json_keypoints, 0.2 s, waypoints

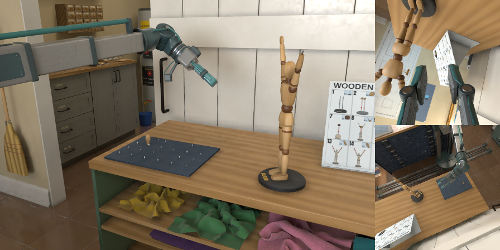R 785 -437 280, 6 -78 -62, 89 32 -32, 28. Base. Camera -230 -880 474, 84 45 -30, 46 -89 -2
{"arm": {"points": [778.0, -344.1, 355.3, 763.7, -445.2, 287.9, 806.7, -429.7, 272.7]}, "base": [0.0, 0.0, 0.000]}

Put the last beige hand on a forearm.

{"arm": {"points": [776.3, -299.7, 330.7, 767.0, -389.2, 248.7, 803.5, -373.6, 237.9]}, "base": [0.0, -0.1, 0.000]}
